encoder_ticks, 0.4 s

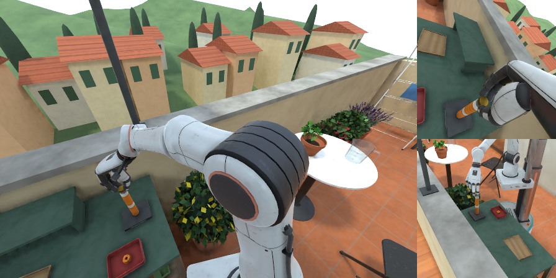R joints -37 10 107 23 42 -66, 471 421 1004, -1 0 -100, 35 94 -1, 19, tips 21 48 176, 34 88 178, 9 87 177, -15 61 80, -31 59 72. Torso joints 487. Base. Camera 26 141 1565, 77 -16 -62, -20 -98 0
1630,2158,3271,2312,2522,1294,19,21,48,176,34,88,178,9,87,177,-15,61,80,-31,59,72,487,0,0,2048

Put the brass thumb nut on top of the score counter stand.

1570,2114,3324,2081,2393,1778,4,24,56,174,32,80,176,9,82,175,-14,61,79,-31,59,72,487,0,0,2048
